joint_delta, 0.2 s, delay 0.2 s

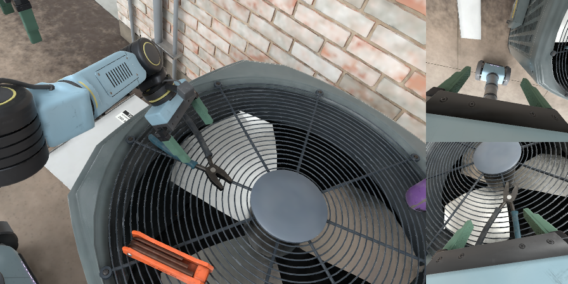R joints 83 17 -109 45 -121 78 -73, 650 -324 50, 26 -59 -76, -92 -38 -2, 110. L joints 90 16 -80 82 89 -100 66, 485 43 200, 0 0 -100, 0 -100 0, 110. Torso joints 441. Camera 334 -614 615, 48 36 -80, 72 -69 11

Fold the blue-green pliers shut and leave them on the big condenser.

R471483494470493478510500
